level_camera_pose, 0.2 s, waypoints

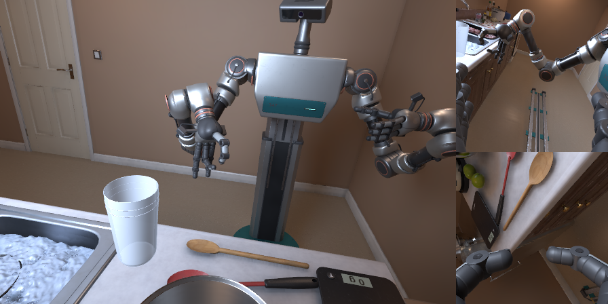R -5 318 633, 30 71 -64, -46 69 56, 32, tips 0 -28 128, 23 102 129, 0 22 131, -23 102 129. L 455 186 774, -99 7 12, 10 -23 97, 126, tips 0 76 145, 23 -74 147, 0 -74 147, -23 -74 147. Camera 471, 3 39 92, 100 -8 0
R499580408530571436454569556032t500500500i500500500m500500500r500500500 L614546443401507512510477597126t500500500i500500500m500500500r500500500

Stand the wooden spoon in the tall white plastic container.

R503590389520589458481545587026t500502500m500498499 L614547443401507512510477597126
